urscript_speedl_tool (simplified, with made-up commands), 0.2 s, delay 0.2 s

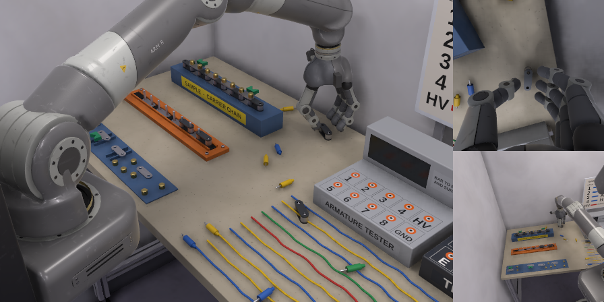R 231 711 1213, 5 100 1, 96 -5 26, 29, tips 0 -28 176, 30 25 178, 0 25 178, -30 25 178. Camera 1557, -1 55 84, 100 3 0

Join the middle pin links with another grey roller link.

speedl(in_tool([0.001, -0.001, 0.026, 0.00, 0.00, 0.00]), a=5)
rq_move(254)
set_thumb([0.000, 0.018, -0.005])
set_index([0.000, -0.016, -0.002])
set_middle([0.000, -0.018, -0.002])
set_ring([0.000, -0.012, -0.002])
